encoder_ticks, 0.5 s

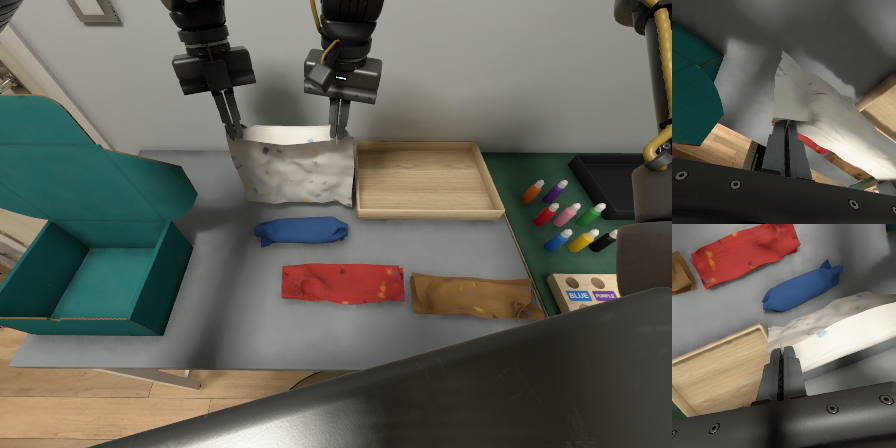R joints 123 17 -111 96 -71 30 13, 534 -123 278, 2 8 -100, 39 92 8, 2. L joints 122 -12 -142 55 -67 71 -22, 581 57 278, -25 -1 -97, 12 -99 -2, 2. Torso joints 710. Base. Head -14 55. Camera 120 -17 594, 56 -14 -82, -24 -97 0
3444,2244,785,3143,1241,2387,2193,2,3433,1908,432,2674,1291,2861,1794,2,710,0,0,2048,1889,2674

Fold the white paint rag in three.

3442,2228,761,3099,1244,2345,2158,4,3421,1927,481,2662,1318,2756,1796,3,710,0,0,2048,1889,2674
